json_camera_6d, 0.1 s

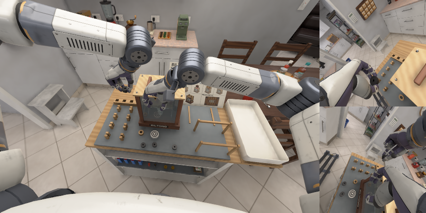R -17 -2 485, 1 65 76, -90 -33 29, 39, tips 15 19 124, 24 74 125, 7 74 125, -10 40 66, -21 39 59. L -144 -75 500, 0 65 76, 91 32 -27, 19, tips 15 -29 124, 24 -63 125, 6 -64 125, -10 -43 56, -22 -42 51. Base. Head 6 50. Camera 692, 0 -65 -76
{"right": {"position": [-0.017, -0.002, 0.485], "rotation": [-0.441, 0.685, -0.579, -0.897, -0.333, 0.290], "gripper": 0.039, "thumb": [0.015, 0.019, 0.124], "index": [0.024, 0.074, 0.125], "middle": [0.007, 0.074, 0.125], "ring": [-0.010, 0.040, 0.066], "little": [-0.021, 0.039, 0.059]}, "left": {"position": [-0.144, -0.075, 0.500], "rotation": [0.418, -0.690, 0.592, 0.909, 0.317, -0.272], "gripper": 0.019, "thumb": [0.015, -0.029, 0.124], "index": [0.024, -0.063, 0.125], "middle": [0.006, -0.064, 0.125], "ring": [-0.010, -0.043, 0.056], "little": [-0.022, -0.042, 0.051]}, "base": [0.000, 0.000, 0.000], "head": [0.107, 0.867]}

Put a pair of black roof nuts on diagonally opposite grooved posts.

{"right": {"position": [-0.026, 0.037, 0.531], "rotation": [-0.442, 0.685, -0.580, -0.897, -0.336, 0.286], "gripper": 0.040, "thumb": [0.015, 0.019, 0.124], "index": [0.024, 0.074, 0.125], "middle": [0.007, 0.073, 0.125], "ring": [-0.010, 0.040, 0.066], "little": [-0.021, 0.039, 0.060]}, "left": {"position": [-0.128, -0.119, 0.536], "rotation": [0.220, -0.741, 0.635, 0.976, 0.166, -0.144], "gripper": 0.005, "thumb": [0.018, -0.050, 0.117], "index": [0.022, -0.052, 0.121], "middle": [0.006, -0.055, 0.121], "ring": [-0.010, -0.044, 0.055], "little": [-0.022, -0.042, 0.051]}, "base": [0.000, 0.000, 0.000], "head": [0.108, 0.867]}
